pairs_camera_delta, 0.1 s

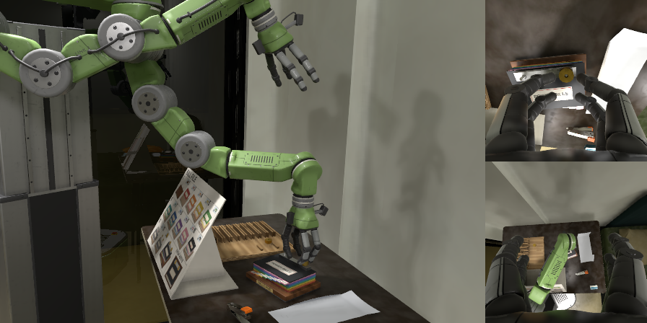R 133 -206 1038, 49 79 37, 31 24 -92, 126, tips 18 -74 147, 18 74 147, -18 74 147, -18 -74 147. L 162 267 1161, -2 98 20, 50 18 -85, 31, tips 18 23 147, 18 -24 146, -18 -24 147, -18 23 147. Base. Camera 578, 2 -98 -20

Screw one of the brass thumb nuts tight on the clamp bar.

R: position x=+1 y=+1 z=+0 rotation rx=+0.0 ry=+0.0 rz=+0.1 thumb thumb_x=+0 thumb_y=+0 thumb_z=+0 index index_x=+0 index_y=+0 index_z=+0 middle middle_x=+0 middle_y=+0 middle_z=+0 ring ring_x=+0 ring_y=+0 ring_z=+0 | L: position x=+7 y=+2 z=-7 rotation rx=+0.7 ry=-29.4 rz=-5.7 grip=+1 thumb thumb_x=+0 thumb_y=+0 thumb_z=+0 index index_x=+0 index_y=+0 index_z=+0 middle middle_x=+0 middle_y=+0 middle_z=+0 ring ring_x=+0 ring_y=+0 ring_z=+0
